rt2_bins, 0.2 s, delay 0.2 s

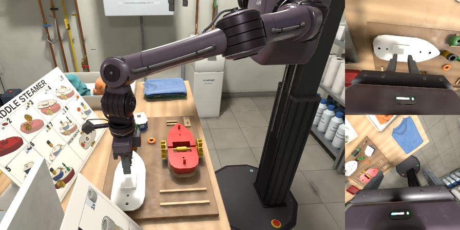R 397 -151 437, 0 0 -100, -53 -85 0, 110. L 590 393 96, -1 0 -100, 0 -100 0, 29. Base. Camera 498 950 615, -6 -84 -53, -100 7 0

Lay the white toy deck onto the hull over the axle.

0 128 128 128 128 128 128 0 128 128 128 128 128 128 189 128 128 128
